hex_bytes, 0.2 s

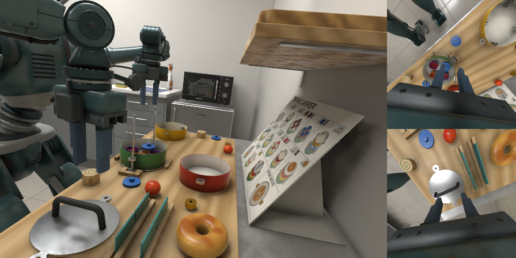R -157 163 337, 0 100 0, 90 0 -43, 45. L -143 115 738, 1 100 -1, 88 0 48, 29. Base. Camera 1127, 3 26 97, 99 -11 0

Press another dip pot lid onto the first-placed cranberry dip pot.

8008008008008008009858F881FA3380880976ABB6800800800
